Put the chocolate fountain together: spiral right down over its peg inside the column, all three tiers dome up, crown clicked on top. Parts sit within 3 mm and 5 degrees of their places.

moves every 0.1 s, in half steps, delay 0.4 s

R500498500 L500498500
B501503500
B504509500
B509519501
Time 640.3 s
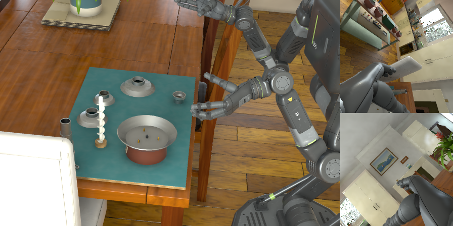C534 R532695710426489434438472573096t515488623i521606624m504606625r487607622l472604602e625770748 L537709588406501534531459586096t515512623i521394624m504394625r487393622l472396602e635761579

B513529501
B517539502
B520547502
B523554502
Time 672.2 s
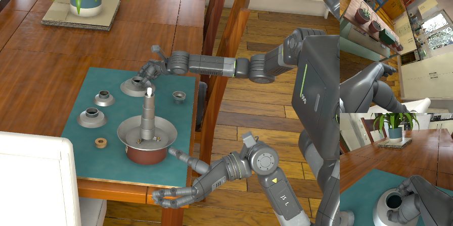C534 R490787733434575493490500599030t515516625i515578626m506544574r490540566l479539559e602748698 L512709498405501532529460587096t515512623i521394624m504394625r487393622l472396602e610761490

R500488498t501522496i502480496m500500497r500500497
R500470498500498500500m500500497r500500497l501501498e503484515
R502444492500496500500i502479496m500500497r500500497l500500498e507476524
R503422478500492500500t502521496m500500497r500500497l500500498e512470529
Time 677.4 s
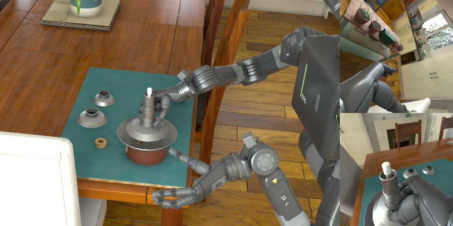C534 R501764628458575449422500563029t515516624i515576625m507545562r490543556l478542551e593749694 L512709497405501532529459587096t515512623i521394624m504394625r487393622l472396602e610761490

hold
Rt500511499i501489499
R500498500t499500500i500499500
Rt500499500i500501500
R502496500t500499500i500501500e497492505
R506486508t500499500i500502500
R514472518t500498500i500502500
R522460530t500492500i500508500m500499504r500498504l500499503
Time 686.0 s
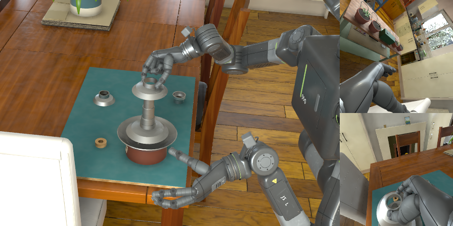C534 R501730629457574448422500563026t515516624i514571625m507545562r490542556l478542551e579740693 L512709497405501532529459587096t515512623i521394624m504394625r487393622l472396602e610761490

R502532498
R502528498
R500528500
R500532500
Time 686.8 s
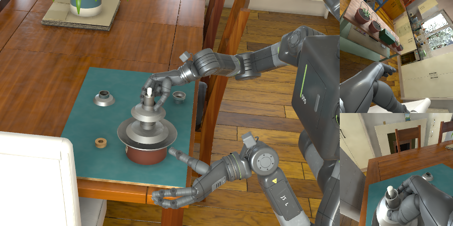C534 R501748629457573447422499563026t515516624i514571625m507545562r490542556l478542551e588746694 L512709497405501532529459587096t515512623i521394624m504394625r487393622l472396602e610761490

R500510500
Rt500521496i504480495r499501500
hold
hold
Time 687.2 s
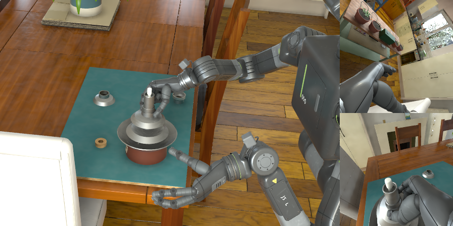C534 R501754629457573447422499563026t515516624i514571625m507545562r490542556l478542551e590747694 L512709497405501532529459587096t515512623i521394624m504394625r487393622l472396602e610761490

hold
Rt500515497i501484496
R500498500t500505499i500495499
Rt500499500i500501500
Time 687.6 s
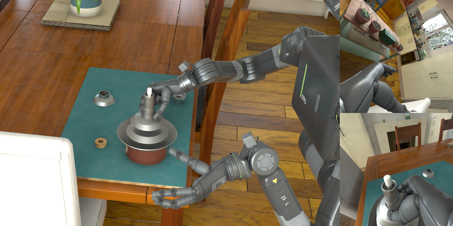C534 R501755629457573447422499563026t515517624i516571625m507545562r490543556l478542551e591748694 L512709497405501532529459587096t515512623i521394624m504394625r487393622l472396602e610761490

R502496500t500499500
R508484508t500498500i500502500
R516472518t500498500i500502500
R522462528t500495500i500507500m500499502r500499501l500499501e511468533
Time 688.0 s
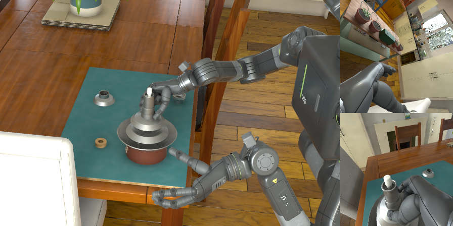C534 R501755629457573447422500563027t514516624i516571625m507545562r489543556l478542551e591748694 L512709497405501532529459587096t515512623i521394624m504394625r487393622l472396602e610761490

R523460534500502500500t501491500i500513500m500499506r500500503l501497503e512464538
R510472545500504500500t501487500i500516500m500498507r500500504l500499504e518464537
R493488558500508500500t500484500i499517500m500499507r500499503l501499503
R474506576500516500500t500486500i499514500m500500506r501497504l501500505
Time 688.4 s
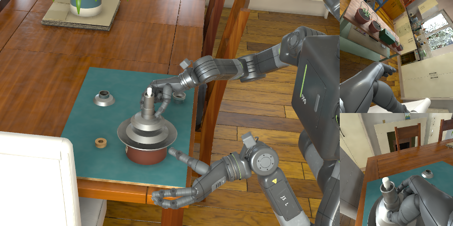C534 R503752631457573447422499563031t514513624i516574626m507545563r489543556l478542551e592744698 L512709497405501532529459587096t515512623i521394624m504394625r487393622l472396602e610761490

R460520594500522500500t500493500r500498504
R453530600500528498500r500498503l500500504
R448534601500532500500r500500502l500500502e505500503
R445538598500536500500r500500502e495508493
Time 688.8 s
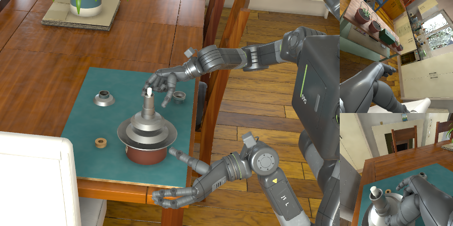C534 R504748641455573449425499566057t515497624i515595626m507543571r490542560l478539555e596738704 L512709497405500532529460587096t515512623i521394624m504394625r487393622l472396602e610761490

R445538598502536500500
R443538596500538500500
R444542594500538500500
R442544593500538500500
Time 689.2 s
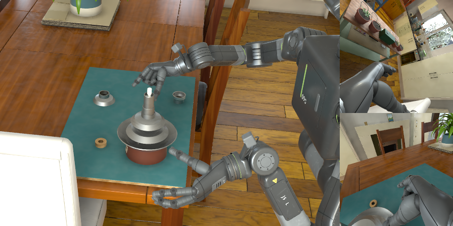C534 R494754661446573458439500579064t515493624i515600625m507543574r490540564l478539559e598738705 L512709498405501532529459587096t515512623i521394624m504394625r487393622l472396602e610761490

R442544591502536500500e460518466
R441546589502534500500e453512465
R442548585502530500500
R443550577500526500500
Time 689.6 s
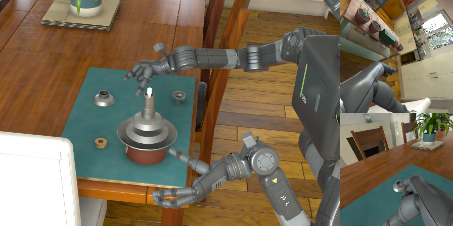C534 R482762681438573473461501592064t515493624i515600626m507543574r490540565l478539559e593743700 L512709498405501531529460587096t515512623i521394624m504394625r487393622l472396602e610761490

R448550564500520500500
R460542540500514500500
R474534517502508500500
R487516503
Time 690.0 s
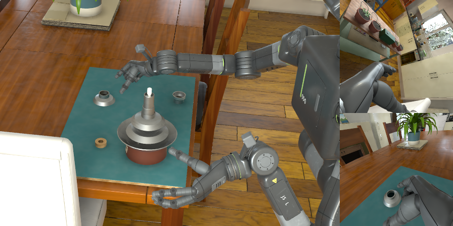C534 R471772700434574487481500598064t515493624i515600626m507543574r490540565l478539559e584745693 L512709498405501531529459587096t515512623i521394624m504394625r487393622l472396602e610761490

R497504497
R500496498
hold
hold
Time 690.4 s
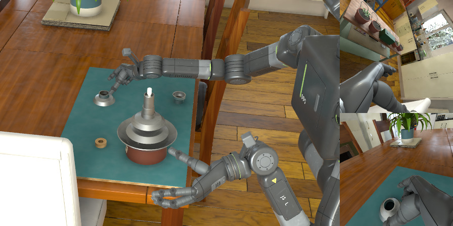C534 R463781707433574493490500599064t515493624i515600626m507543574r490540565l479539559e577745687 L512709498405501531529459587096t515512623i521394624m504394625r487393622l472396602e610761490

hold
R494508499t500503500
R488520497t500508500i500494500
R484530496t500512500i500490500
R486528497t500511500i500490500
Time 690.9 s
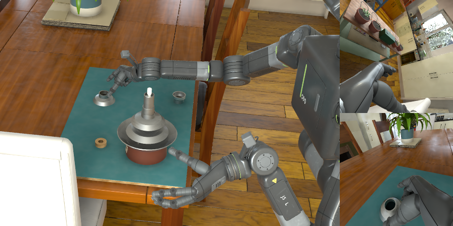C534 R463781707433574493490500599064t515493624i515600626m507543574r490540565l479539559e577745686 L512709498405501532529459587096t515512623i521394624m504394625r487393622l472396602e610761490

R488524497t500511500i500491500
R493516496t500511500i500490500
R496510499t500511500i500491500
Rt500510500i500491500
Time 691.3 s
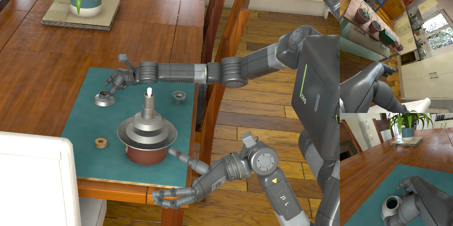C534 R460786707433574493490500599047t515505625i515590626m507543574r490540565l479539559e574746683 L512709498405501531529459587096t515512623i521394624m504394625r487393622l472396602e610761490

Rt500509500i500488500
R502496498t500509500i500487500
Rt500510500i500493500
Rt501503499i501494499
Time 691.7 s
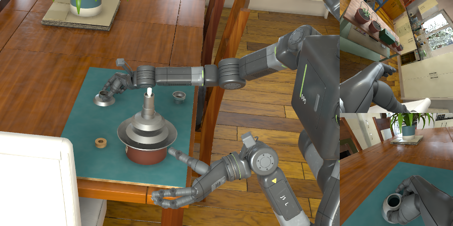C534 R459789707433574493490500599029t515517625i515579626m507543574r490540565l478539559e572746681 L512709498405501532529459587096t515512623i521394624m504394625r487393622l472396602e610761490

Rt501510497i502486496m500500498r500501498l500500498
R502488500t502517495i503479494m500500497r500500497l501500497
R500470498t502520494m500500497r500500497
R504444493500496500500t502523494i503480494m500500497r500500497l501501497e511488525
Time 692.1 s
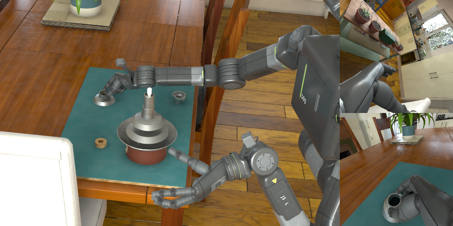C534 R459789707433574493490500599021t515522625i515573626m507543574r490540565l479539559e572746681 L512709498405501532529459587096t515512623i521394624m504394625r487393622l472396602e610761490

R510420484500492500500m500500497r500500497e518486537
R519404471500486500500t501521495m500500497l500500498e527484545
R527400455500482500500m500500497r500501497l500500498e529486542
R533398444500480500500e529484542
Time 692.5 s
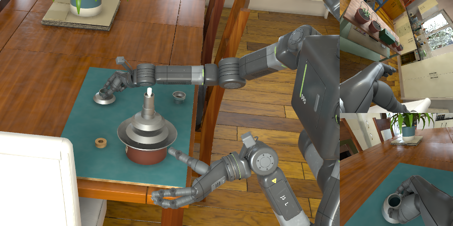C534 R459784706433574493489500599020t515521624i516570625m507543570r490540562l479539556e573745683 L512709498405501532529459587096t515512623i521394624m504394625r487393622l472396602e610761490

R537402437500478500500t503521495m500500497r500501497l500501498e526482539
R538408433500474500500e523480536
R539412427500472500500e520478531
R542416423498472500500m500501498r500501499l500501499e514478528
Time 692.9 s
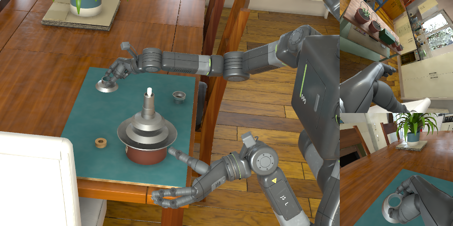C534 R463765698434574486479500598020t514521624i516570626m507544567r490541559l479540553e578742691 L512709498405501532529460587096t515512623i521394624m504394625r487393622l472396602e610761490

R543418420498472500500
R545424420500472500500
R544426416500470500500r499501499
R546430414500470502500
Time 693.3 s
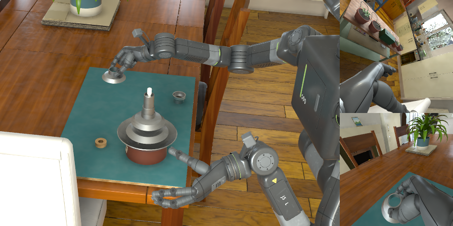C534 R471748684437574474462500593020t515521624i516570625m507544564r490541557l478541552e582738697 L512709498405501532529460587096t515512623i521394624m504394625r487393622l472396602e610761490

R547434410498470502500e490482506
R550442409498472500500e485484501
R550446407500474498500
R550452405500476500500
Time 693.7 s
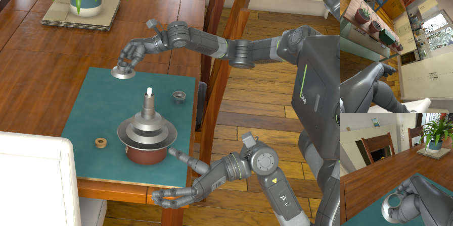C534 R480734668443574463445500584021t515521624i516570625m507545563r490542556l478542551e583735700 L512709498405501531529459587096t515512623i521394624m504394625r487393622l472396602e610761490

R551460403500478500500
R551470403500480500500
R549484411500484500500
R538500431498488500500
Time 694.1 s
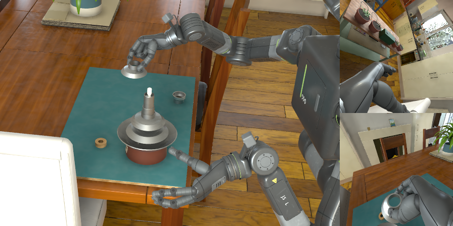C534 R490724649451574454431500573021t515521624i516570625m507545563r490543556l478542551e579733699 L512709498405501531529460587096t515512623i521394624m504394625r487393622l472396602e610761490

R524512458e496508489
R511514480500496500500
R506510493500498500500t503522494i501480494r500501500
hold
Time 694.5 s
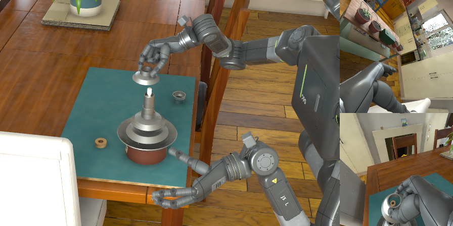C534 R500720632456574448424500564021t515521624i516570625m507545563r490543556l478542551e573735693 L512709497405501531529459587096t515512623i521394624m504394625r487393622l472396602e610761490

hold
Rt502521495
R500500500
R498512498502500500500
